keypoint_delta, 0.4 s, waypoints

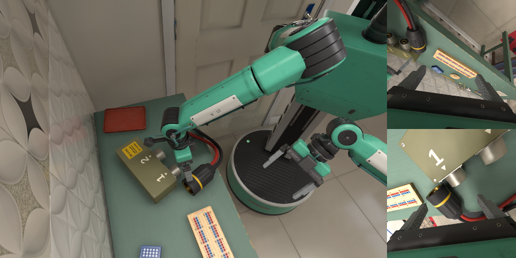R 8 714 358, 16 98 -10, -25 14 96, 110. L 296 628 271, -56 78 -29, 67 21 -71, 110. Camera 1624, 4 82 58, 100 -5 0

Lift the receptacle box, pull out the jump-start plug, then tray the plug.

R535504502576484539474505480 L500500500503501497497499503
